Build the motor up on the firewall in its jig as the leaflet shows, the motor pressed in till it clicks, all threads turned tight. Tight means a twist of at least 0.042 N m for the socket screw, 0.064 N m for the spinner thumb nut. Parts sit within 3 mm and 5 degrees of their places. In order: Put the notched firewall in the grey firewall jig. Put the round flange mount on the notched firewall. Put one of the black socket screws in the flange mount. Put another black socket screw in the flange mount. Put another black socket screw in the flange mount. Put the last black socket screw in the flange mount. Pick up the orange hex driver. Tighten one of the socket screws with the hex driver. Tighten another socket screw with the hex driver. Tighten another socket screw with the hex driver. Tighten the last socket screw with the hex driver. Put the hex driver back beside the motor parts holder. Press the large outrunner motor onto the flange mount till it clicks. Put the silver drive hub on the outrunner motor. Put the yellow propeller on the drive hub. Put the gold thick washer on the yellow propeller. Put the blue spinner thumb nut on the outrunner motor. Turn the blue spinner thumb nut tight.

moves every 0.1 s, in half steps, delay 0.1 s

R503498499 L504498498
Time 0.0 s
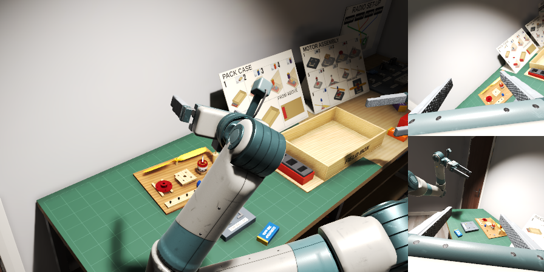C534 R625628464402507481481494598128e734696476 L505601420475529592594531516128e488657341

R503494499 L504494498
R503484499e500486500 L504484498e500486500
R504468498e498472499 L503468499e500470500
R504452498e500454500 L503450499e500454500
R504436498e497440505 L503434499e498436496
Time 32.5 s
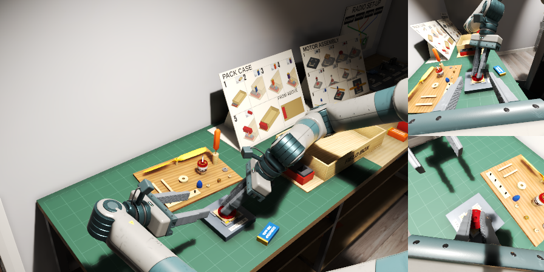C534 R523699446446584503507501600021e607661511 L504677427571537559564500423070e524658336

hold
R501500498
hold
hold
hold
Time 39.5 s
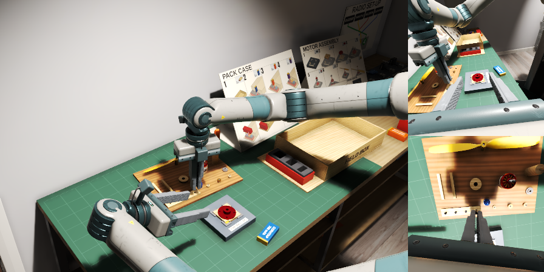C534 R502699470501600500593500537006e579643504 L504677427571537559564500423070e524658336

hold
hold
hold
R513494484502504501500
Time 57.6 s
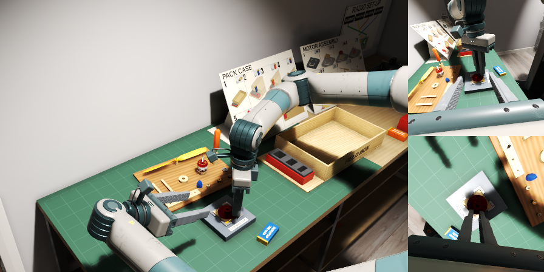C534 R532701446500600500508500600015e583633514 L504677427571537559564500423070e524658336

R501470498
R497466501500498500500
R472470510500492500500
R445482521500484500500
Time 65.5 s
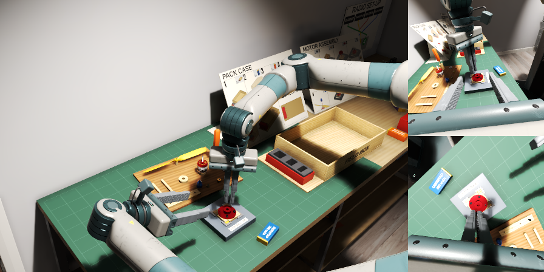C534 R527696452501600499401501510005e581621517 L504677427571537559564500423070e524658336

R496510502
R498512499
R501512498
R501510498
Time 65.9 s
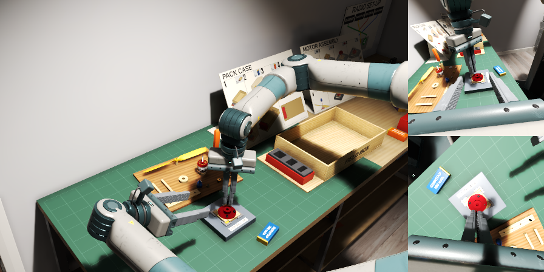C534 R526698452501600499401501510005e581622517 L504677427571537559564500423070e524658336

R501508498
R501508498
R501508498
R501508498
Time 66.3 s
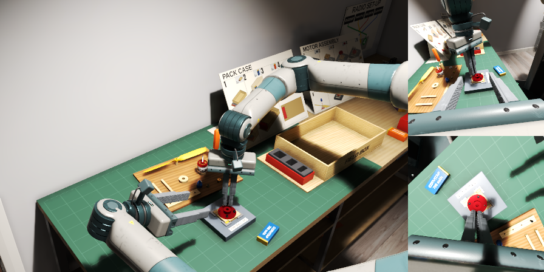C534 R526700452501600499401501510005e581622517 L504677427571537559564500423070e524658336

R501508498
R501508498
hold
R503502499
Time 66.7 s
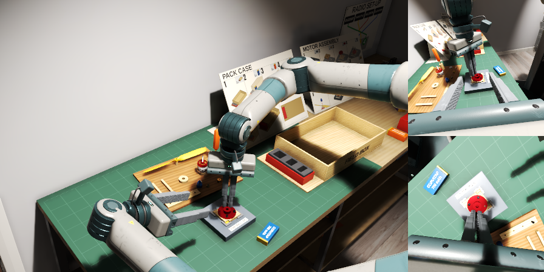C534 R526701452501600499401501510006e581623516 L504677427571537559564500423070e524658336

R503500499
hold
hold
R503500499502500501510
hold
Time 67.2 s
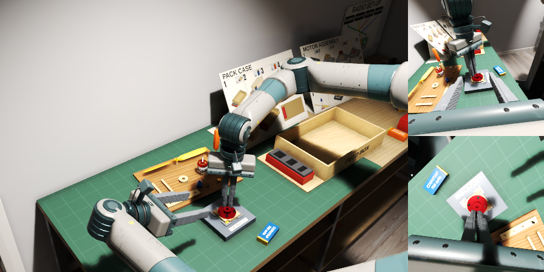C534 R526701452501600499401501510005e581623516 L504677427571537559564500423070e524658336

hold
hold
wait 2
R501494498
R501492498
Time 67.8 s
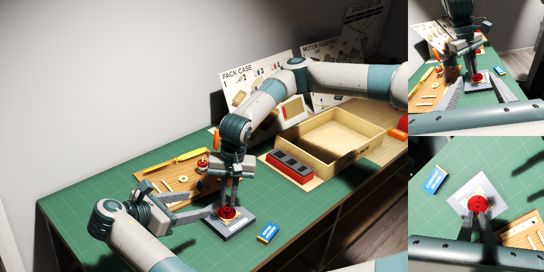C534 R526701452500600500401500510015e581623516 L504677427571537559564500423070e524658336

R501486498
R501480498
R501470498
R497464501500498500500
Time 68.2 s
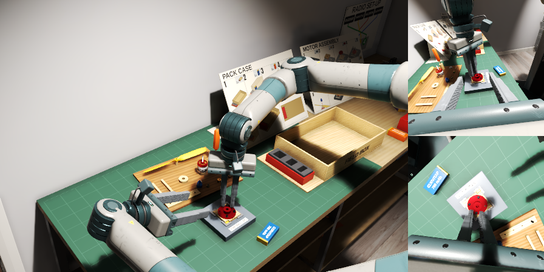C534 R526700452500600500401500510015e581622517 L504677427571537559564500423070e524658336

R472470503500494500500
R442482507500488500500
R411494511500484500500
R390500514500482500500
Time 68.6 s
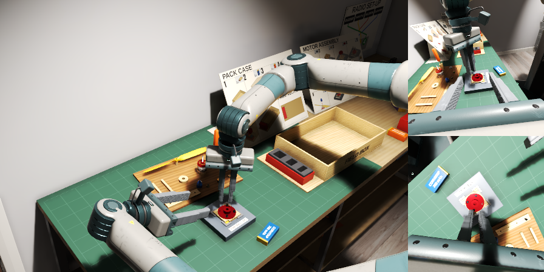C534 R521696453500600500400500507015e578620515 L504677427571537559564500423070e524658336

R377502515500482500500
R372502516500482500500
R369502516501482503500
R374502517501480503500
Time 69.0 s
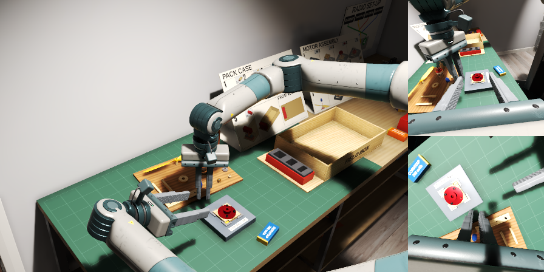C534 R503696456502600500400502497015e568619506 L504677427571537559564500423070e524658336

R390502514501480503500
R413502512501482503500
R445508507501486503500
R471514505
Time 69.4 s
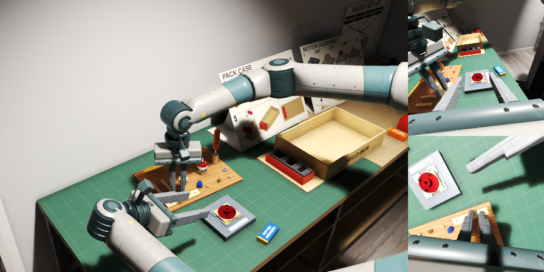C534 R486697458502600499401501487015e561618496 L504677427571537559564500423070e524658336

R489518502
R497516501
hold
R503504499
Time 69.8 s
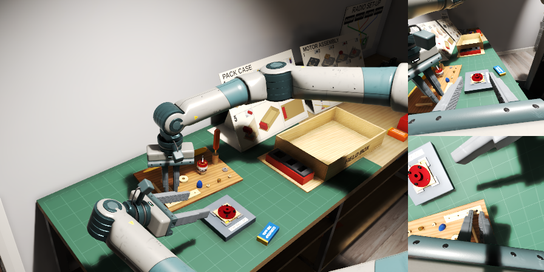C534 R484700459501600500401500484015e560619494 L504677427571537559564500423070e525658336

hold
hold
hold
hold
R500510500
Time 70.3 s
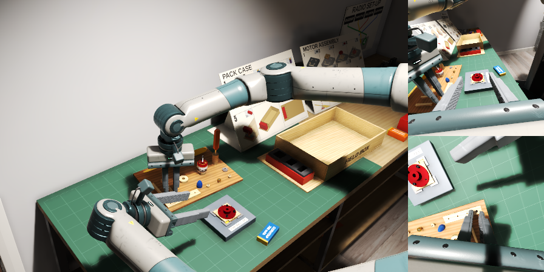C534 R484700459500600500401500484015e560619494 L504677427571537559564500423070e525658336

R500520500
R500526500
R500524500
R500516500
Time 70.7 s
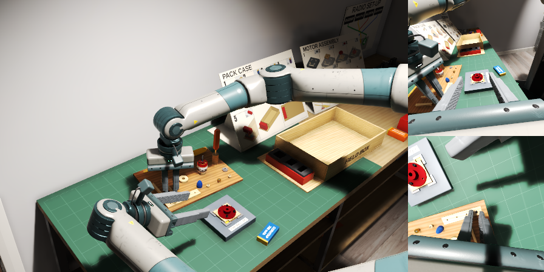C534 R483704459501600500401500484015e560621493 L504677427571537559564500423070e524658336

R500510500
hold
R503502499
hold
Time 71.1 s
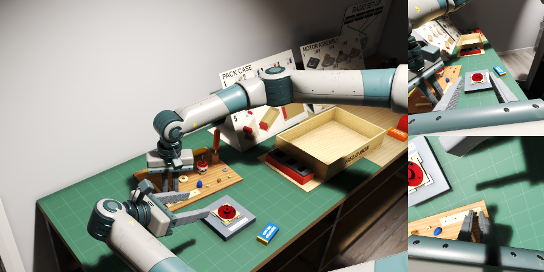C534 R483705459500600500401500484015e560622493 L504677427571537559564500423070e524658336

R503498499500500500495
hold
R503498499500500500496
R501498498500500500497
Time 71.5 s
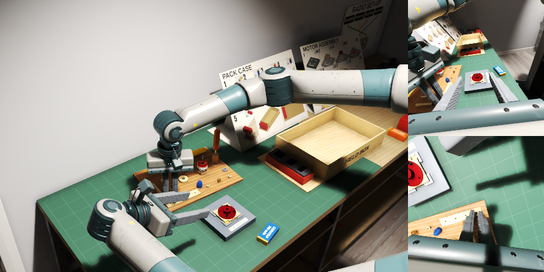C534 R483705459500600500401500484008e560622493 L504677427571537559564500423070e525658336

R503498499500500500497
hold
hold
R503494499500500500497
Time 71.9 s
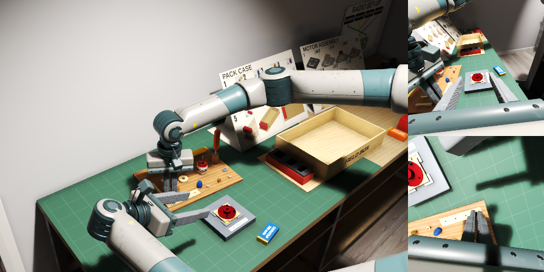C534 R483705459501600500401500484006e560622493 L504677427571537559564500423070e525658336

R503490499500500500504
R501484498
R501476498
R501468498
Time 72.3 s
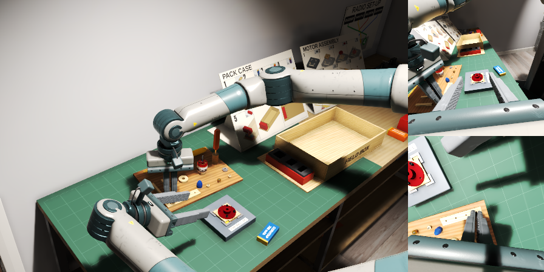C534 R483704459501600500401501484006e560621493 L504677427571537559564500423070e525658336

R503462499
R503468499
hold
R503490499
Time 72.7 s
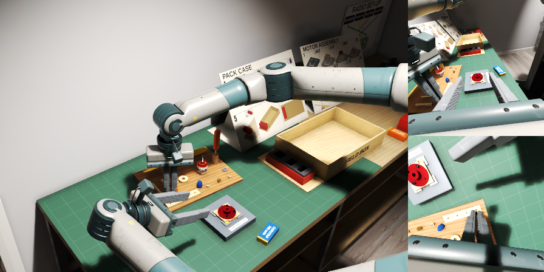C534 R483699459500600500401500484006e560619494 L504677427571537559564500423070e525658336

hold
hold
hold
R512496496502486501500
R523494494500470500500
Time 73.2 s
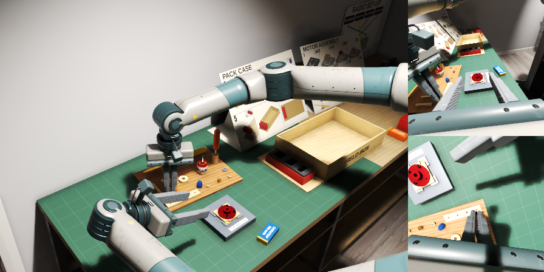C534 R483699459501600500401501484006e560619494 L504677427571537559564500423070e524658336

R539492488500458500500
R553490485500452500500
R564488480500450500500
R569486479500450500500
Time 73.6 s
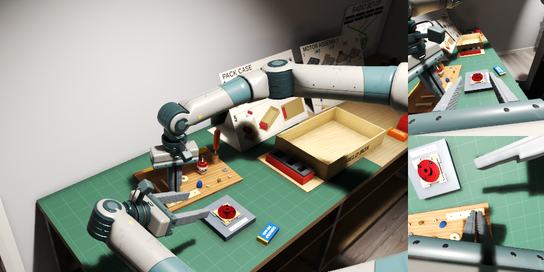C534 R489698457500600500407500464006e563618499 L504677427571537559564500423070e525658336

R571486475498450499500
R573486477498450499500
R574486475498450499500
R573486477498450499500
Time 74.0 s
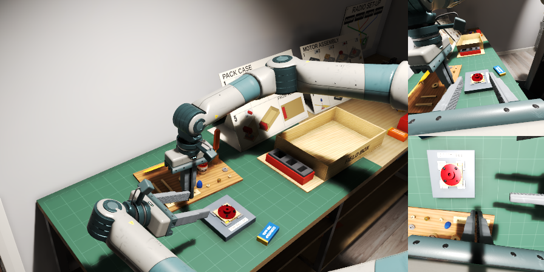C534 R499696454500600500419500441006e567617505 L504677427571537559564500423070e524658336

R573488477499450497500
R573488477501450498500
R570488477501450498500
R567488479500450500500
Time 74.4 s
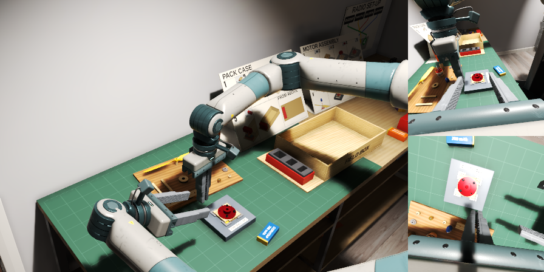C534 R510695450500600500438500422006e571616509 L504677427571537559564500423070e524658336

R558490481498450499500
R549492484498452499500
R533502490498466499500
R519512493
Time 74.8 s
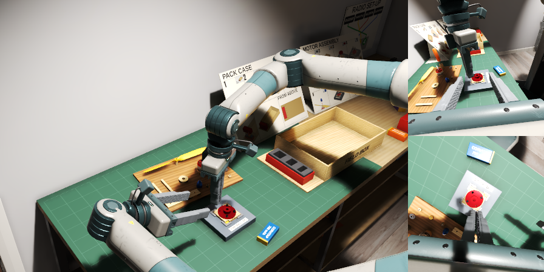C534 R518693447500600500460500408006e573615512 L504677427571537559564500423070e524658336

R508518496500492500500
R504516498
hold
hold
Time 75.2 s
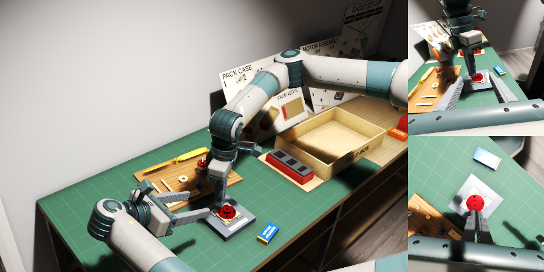C534 R520696447500600500466500406006e573616512 L504677427571537559564500423070e524658336

R501500498
hold
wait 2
R500502500
R497504501
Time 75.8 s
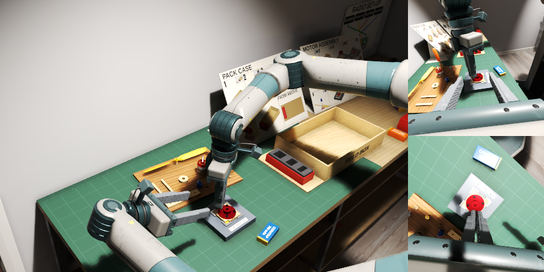C534 R520696447500600500466500406006e573617511 L504677427571537559564500423070e524658336

R497510501
R498512499
R500512500
R503510499
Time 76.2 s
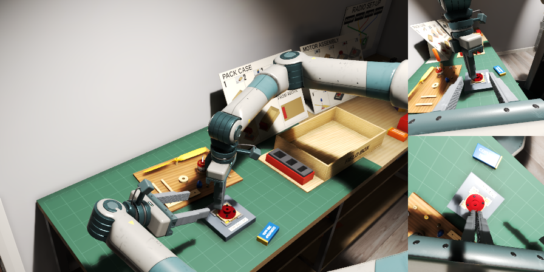C534 R519698447500600500466500406006e573618511 L504677427571537559564500423070e524658336

R503508499
R503508499
R503508499
R501508498
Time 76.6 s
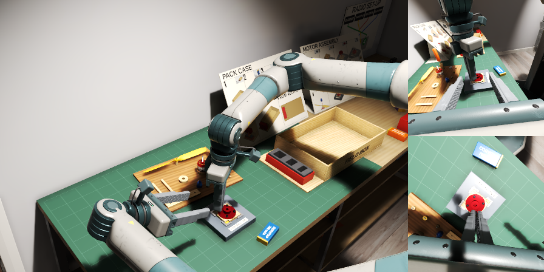C534 R519700447500600500466500406006e573618511 L504677427571537559564500423070e524658336

R501508498
R501508498
hold
hold
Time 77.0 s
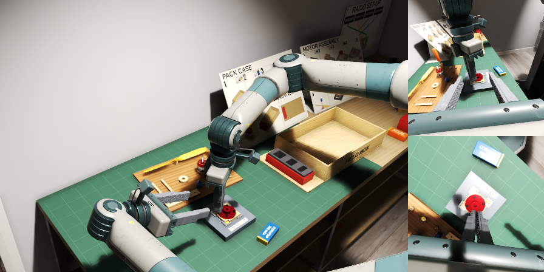C534 R519701447500600500466500406006e573619511 L504677427571537559564500423070e524658336

hold
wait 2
R503500499500500500510
R503500499500500500509
hold
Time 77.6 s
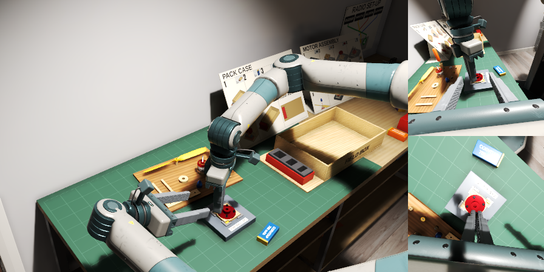C534 R519701447500600500466500406015e573619511 L504677427571537559564500423070e524658336

hold
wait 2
R501494498
R501490498
R501484498
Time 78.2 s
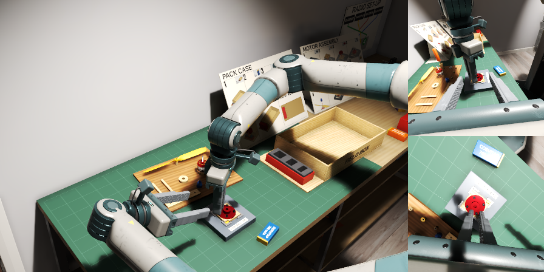C534 R519701447500600500466500406015e573619511 L504677427571537559564500423070e524658336

R503478499
R503470499
R502460504500500500525
R501444517500496500500
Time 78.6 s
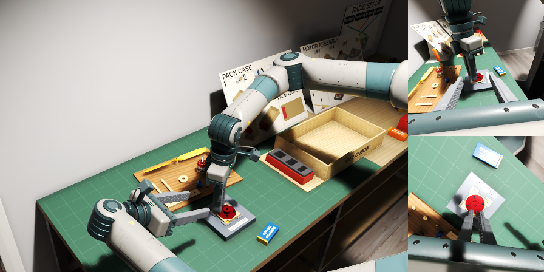C534 R519697447500600500466500406033e573617511 L504677427571537559564500423070e524658336

R500426540500494500500
R500416569500492500500
R501412597500492500500
R502420616501492498500
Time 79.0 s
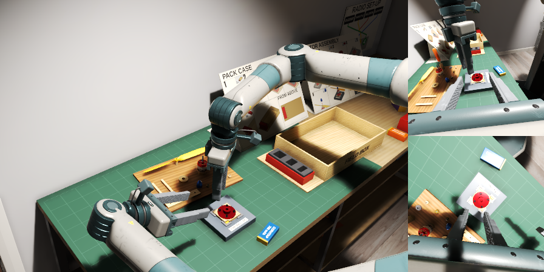C534 R519685458500600500470500405040e577610517 L504677427571537560564500423070e524658336

R500428630500492500500 L504500501500500500475
R500438637500490500500e563458554 L513506509
R501446643500490500500e565462550 L526518522
R502452645501490498500e561466545 L547534541502498501500e527528518
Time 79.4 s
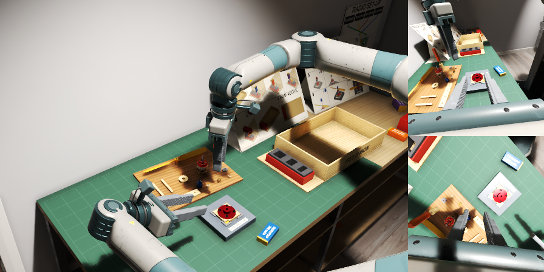C534 R519676476500600499474499404040e588603526 L505678428571537559564500423045e525659337

R502456645503492499500e558472539 L564548555e538542523
R502458645502492501500e556478535 L578558566
R501460640502492501500e548480529 L582560569500498500500e546548533
R501464625502490501500 L572552562
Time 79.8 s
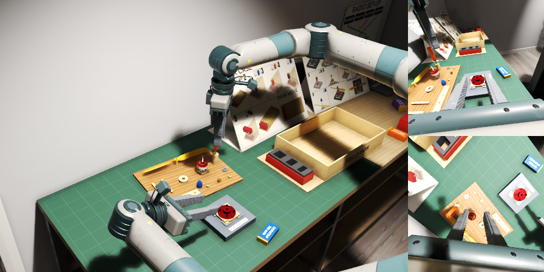C534 R519670498500600499478499402040e598599532 L515686437571537560565500424045e532665340

R501472599 L559544549
R502490562501494498500 L538530530500498500500
R501504532 L520520513
R501514510 L509514504
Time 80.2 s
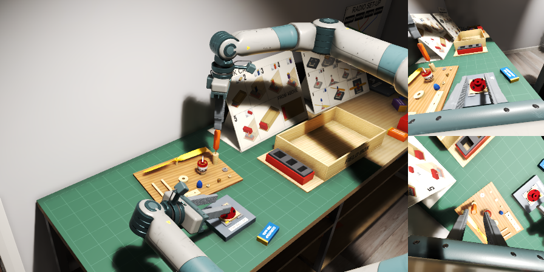C534 R520667511501600499482499402040e601598534 L522692444570537561565500424045e536670343

R500514500502498501500
hold
R502504497 L501500498
hold
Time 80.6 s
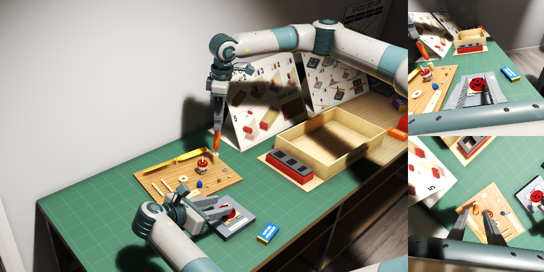C534 R520669511500600500483500401040e602599534 L523693444570537561566500425045e536670343

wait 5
R501496496 L502498497
hold
hold
R502496497500516500500
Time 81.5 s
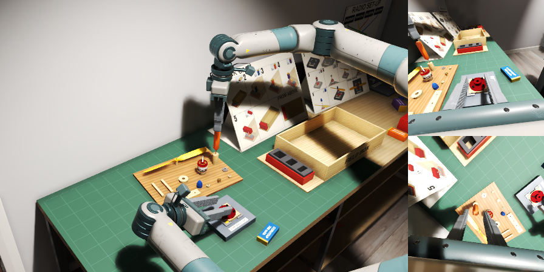C534 R520669511500600500483500402040e602599534 L523694444570537561566500425045e536670343

R501494498500530500500
R501492498500542500500
R501490498500548500500
R502490497500550500500
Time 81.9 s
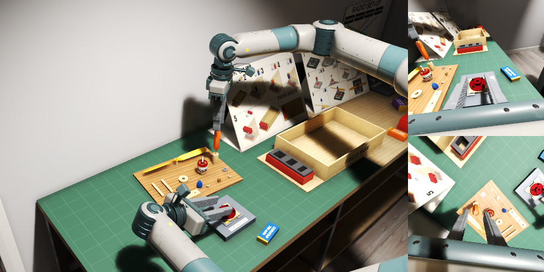C534 R520669511500600500462500407040e602599534 L523694444570537561566500425045e536670343

R502490497500550500500
R502490497500550500500
R501488498500548500500
R501488498500548500500
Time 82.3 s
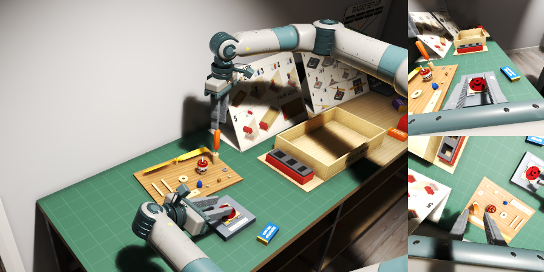C534 R520668511500600499442500419040e602598534 L523694444570537561566500425045e536670343

R501488498501550498500
R501490498503550499500
R502492497503548499500
R502502497502534501500e498500499
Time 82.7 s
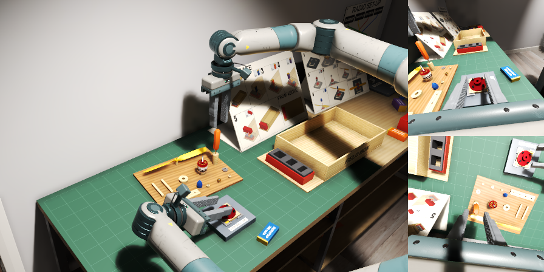C534 R520666511501600500423500436040e601598534 L523694444570537561566500425045e536670343

R502512497
R501518498
R501516498
hold
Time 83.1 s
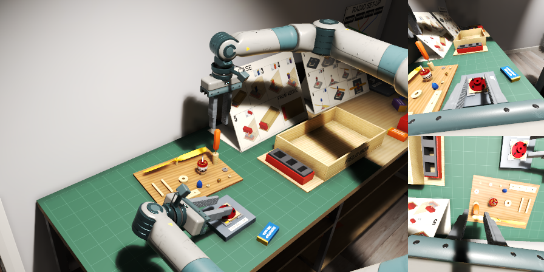C534 R520669511500600500418500443040e602599534 L523694444570537561566500425045e536670343

hold
R502498497500500500500
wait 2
R501530498
R501560498
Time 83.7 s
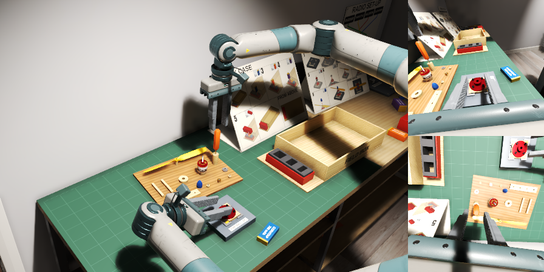C534 R520669511500600500418500443040e602599534 L523694444570537561566500425045e536670343

R501580498
R500578500
R501566498
R501552498
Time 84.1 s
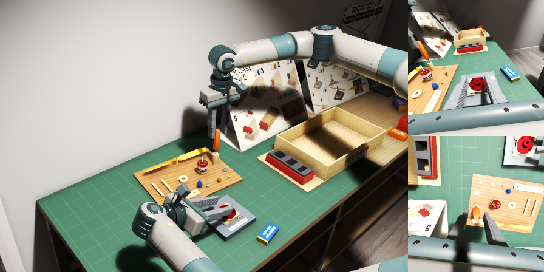C534 R519681511501600500418500443040e601605533 L523694444570537561566500425045e536670343

R502538497
R502528497
R501518498
R501512498
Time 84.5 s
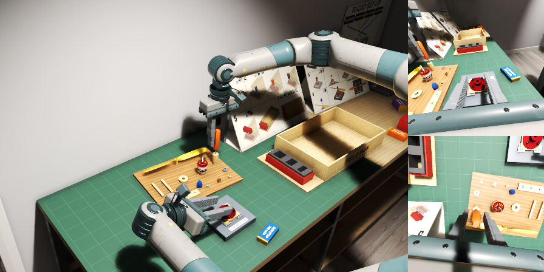C534 R519687511501600500418500443040e601607533 L523694444570537561566500425045e536670343

hold
hold
hold
R501498498500500500460
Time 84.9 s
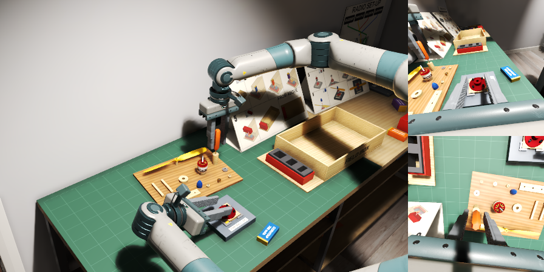C534 R519689511500600500418500443040e601608533 L523694444570537561566500425045e536670343

hold
hold
hold
R502496497
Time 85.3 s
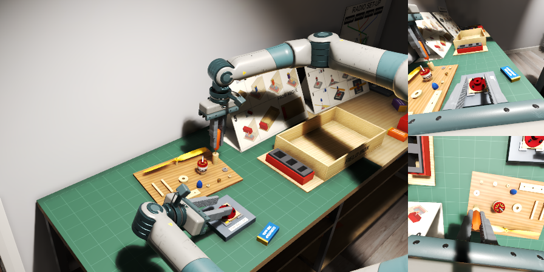C534 R519689511500600500418500443017e601608533 L523694444570537561566500425045e536670343

R502492497
R502488497
R501480498
R501470498
R501458498
